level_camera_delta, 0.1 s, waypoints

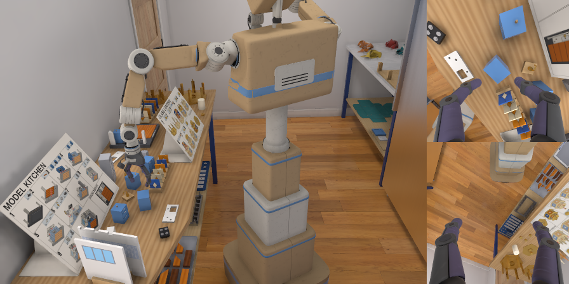R 198 561 1861, 0 100 0, -91 0 -41, 126, tips 0 -74 146, 0 74 147. L -365 825 1177, 0 100 0, -88 0 48, 60, tips 0 39 146, 0 -38 146. Base. Camera 959, -3 49 87, 100 7 0

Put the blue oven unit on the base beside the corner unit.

R500500500 L500500500500501500501t500500500i500500500 B500500500
